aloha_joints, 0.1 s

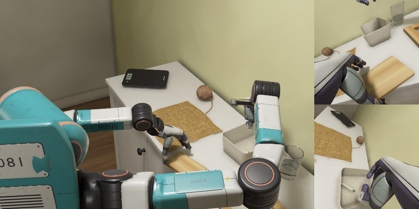R joints 70 102 -50 87 99 -65 -5, 437 -633 170, 0 0 -100, 99 -14 0, 4, tips 17 31 104, 18 64 105, 6 36 87, -9 32 78, -18 32 70. L joints 94 -21 -90 66 71 -52 42, 443 -390 44, -17 -14 -98, -59 81 -2, 93, tips 15 10 122, 21 -104 119, 4 -106 123, -13 -105 120, -29 -101 99. Torso joints 260. Camera -577 -269 953, 83 -4 -56, -6 -100 -1
[1.648, -0.363, -1.564, 1.154, 1.244, -0.916, 0.733, 1.00, 0.015, 0.010, 0.122, 0.021, -0.104, 0.119, 0.004, -0.106, 0.123, -0.013, -0.105, 0.120, -0.029, -0.101, 0.099, 1.219, 1.783, -0.870, 1.518, 1.721, -1.126, -0.086, 0.04, 0.017, 0.031, 0.104, 0.018, 0.064, 0.105, 0.006, 0.036, 0.087, -0.009, 0.032, 0.078, -0.018, 0.032, 0.070, 0.260]

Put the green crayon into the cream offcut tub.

[1.729, -0.341, -1.509, 1.159, 1.325, -0.966, 0.696, 1.00, 0.015, 0.009, 0.122, 0.021, -0.104, 0.119, 0.004, -0.105, 0.123, -0.013, -0.105, 0.119, -0.029, -0.102, 0.098, 1.219, 1.783, -0.871, 1.518, 1.721, -1.125, -0.086, 0.04, 0.017, 0.032, 0.104, 0.018, 0.064, 0.105, 0.006, 0.036, 0.087, -0.009, 0.031, 0.077, -0.018, 0.033, 0.071, 0.260]
